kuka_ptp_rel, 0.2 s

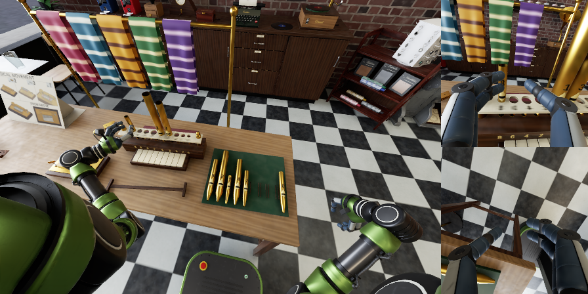R joints 40 -6 129 35 -98 125, 392 -405 72, 5 -8 -100, -90 -43 -1, 39, tips 0 -29 145, 12 28 146, -12 27 146. L joints 57 18 88 90 -99 18, 567 560 212, 100 -2 -6, -2 -100 1, 32, tips 0 25 145, 12 -24 146, -12 -24 146. Torso joints 551. Base. Head 11 52. Camera 106 17 770, 61 12 -79, 20 -98 0

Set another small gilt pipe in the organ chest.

R: PTP_REL {A1 -0.07, A2 0.00, A3 0.01, A4 -0.05, A5 0.02, A6 0.05}
R: GRIP(39.2)
L: PTP_REL {A1 -3.55, A2 -4.89, A3 8.86, A4 -4.51, A5 1.49, A6 7.22}
